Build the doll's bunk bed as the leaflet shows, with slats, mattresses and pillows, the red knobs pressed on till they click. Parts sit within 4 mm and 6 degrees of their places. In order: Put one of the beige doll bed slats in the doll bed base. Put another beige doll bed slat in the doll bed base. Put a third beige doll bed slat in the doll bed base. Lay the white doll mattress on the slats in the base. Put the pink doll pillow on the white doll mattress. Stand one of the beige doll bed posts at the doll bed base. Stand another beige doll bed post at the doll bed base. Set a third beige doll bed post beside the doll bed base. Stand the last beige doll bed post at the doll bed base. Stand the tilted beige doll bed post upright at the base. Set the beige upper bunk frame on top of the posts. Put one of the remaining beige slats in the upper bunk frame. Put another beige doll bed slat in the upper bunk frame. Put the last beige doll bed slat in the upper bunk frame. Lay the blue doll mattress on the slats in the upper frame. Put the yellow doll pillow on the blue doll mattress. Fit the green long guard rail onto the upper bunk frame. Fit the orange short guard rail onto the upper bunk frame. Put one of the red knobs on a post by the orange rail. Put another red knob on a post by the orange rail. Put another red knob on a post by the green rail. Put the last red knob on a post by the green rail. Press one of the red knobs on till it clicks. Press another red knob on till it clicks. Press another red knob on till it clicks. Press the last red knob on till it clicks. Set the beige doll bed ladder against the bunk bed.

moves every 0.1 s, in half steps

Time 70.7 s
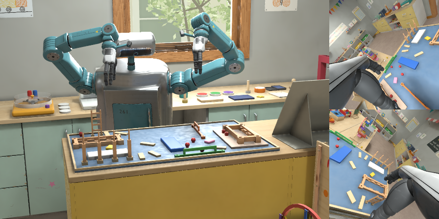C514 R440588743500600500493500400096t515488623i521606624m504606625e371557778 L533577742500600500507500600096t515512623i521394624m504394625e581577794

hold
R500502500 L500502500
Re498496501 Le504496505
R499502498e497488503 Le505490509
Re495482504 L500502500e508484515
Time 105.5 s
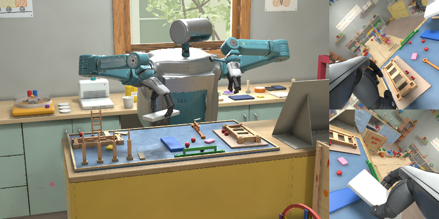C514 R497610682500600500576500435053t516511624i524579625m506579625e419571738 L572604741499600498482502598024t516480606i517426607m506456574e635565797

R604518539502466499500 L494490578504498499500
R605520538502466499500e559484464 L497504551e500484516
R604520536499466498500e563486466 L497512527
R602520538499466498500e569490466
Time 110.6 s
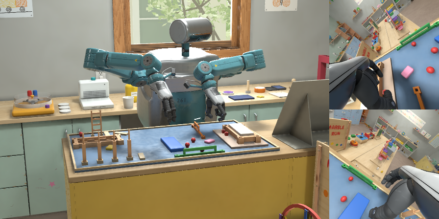C514 R499612675514599503519500402067t515505624i524587625m506588625e424565736 L549629711500600501442499581024t516480606i517426607m506456574e598574768

R409488457500552497500 L466562434497480500500e424580471
R408490459500552497500 L472560444497484500500e433570482
R410486462499552496500 L482546465497490500500e451550490
R410488462499552496500 L491532481498494501500e475536496
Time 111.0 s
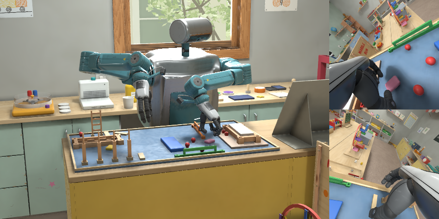C514 R479610666517598497481500402067t515505624i524587625m506588625e419569739 L543641700500600501433500574024t516480606i517426607m506456574e584589764

R411490459497552497500 L496516493
R411492459499552498500e497514497
R412492460499552498500 L500500500
R410494462497554497500
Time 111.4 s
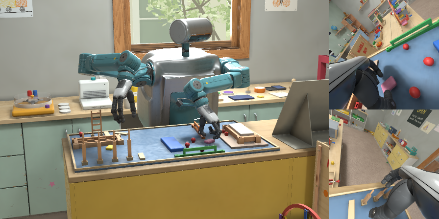C514 R462608659517598490449500414067t515505624i524587625m506588625e418571739 L543643699500600500432500573024t516480606i517426607m506456574e583591764

R411494459496554498500
R411496459496552498500
R412498460496552498500
R412502460496552498500e527492482
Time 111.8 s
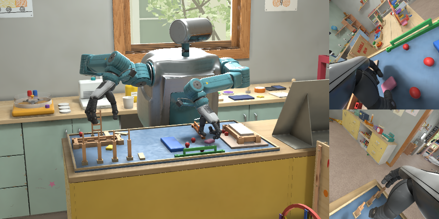C514 R441607649514597481417501444067t515505624i524587625m506588625e420571737 L543643699500600500432500573024t516480606i517426607m506456574e583591764

R417508461494550500500e533494477
R427514466496544501500e536500474
R449520475498530501500
R474522486498516501500
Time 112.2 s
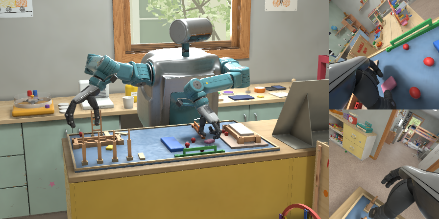C514 R425609642508597476404500472067t515505624i524587625m506588625e427571732 L543643699500600500432500573024t516480606i517426607m506456574e583591764

R492514494
R499504498498502501500 L500500500
R500500500
hold
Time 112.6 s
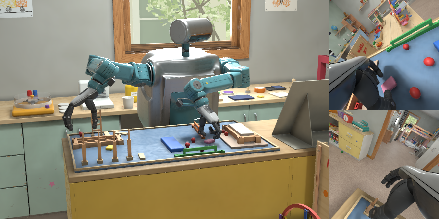C514 R424611641506597475403500475067t515505624i524587625m506588625e428572731 L543643699500600500432500573024t516480606i517426607m506456574e583591764

hold
Ri500501500m500499500
Rt500496501i498506501m499489498
Rt500490501i495510501m499467481
Rt500485499i494515499m499460463
